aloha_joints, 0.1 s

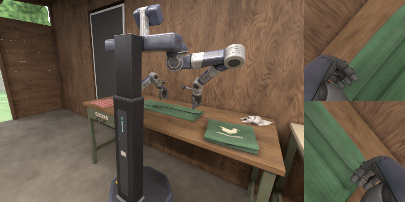R joints 80 94 -133 126 21 -28 67, 359 -247 905, 1 0 -100, 94 34 1, 45, tips 15 17 124, 21 77 125, 4 77 125, -12 77 122, -28 79 109. L joints -18 4 -5 119 -3 -87 5, 408 71 916, -2 0 -100, -96 28 2, 45, tips 15 -17 124, 21 -77 125, 4 -77 125, -12 -77 122, -28 -79 109. Torso joints 626. Base. Camera -723 -620 1243, 78 57 -26, 59 -80 2
[-0.313, 0.073, -0.083, 2.072, -0.059, -1.517, 0.095, 0.47, 0.015, -0.017, 0.124, 0.021, -0.077, 0.125, 0.004, -0.077, 0.125, -0.012, -0.077, 0.122, -0.028, -0.079, 0.109, 1.395, 1.644, -2.313, 2.198, 0.373, -0.492, 1.171, 0.47, 0.015, 0.017, 0.124, 0.021, 0.077, 0.125, 0.004, 0.077, 0.125, -0.012, 0.077, 0.122, -0.028, 0.079, 0.109, 0.626, 0.000, 0.000, 0.000]

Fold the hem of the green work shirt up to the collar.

[-0.345, 0.203, -0.113, 1.939, -0.046, -1.495, 0.105, 0.47, 0.015, -0.017, 0.124, 0.021, -0.077, 0.125, 0.004, -0.077, 0.125, -0.012, -0.077, 0.122, -0.028, -0.079, 0.109, 1.408, 1.672, -2.345, 2.187, 0.357, -0.392, 1.124, 0.47, 0.015, 0.017, 0.124, 0.021, 0.077, 0.125, 0.004, 0.077, 0.125, -0.012, 0.077, 0.122, -0.028, 0.079, 0.109, 0.626, 0.000, 0.000, 0.000]
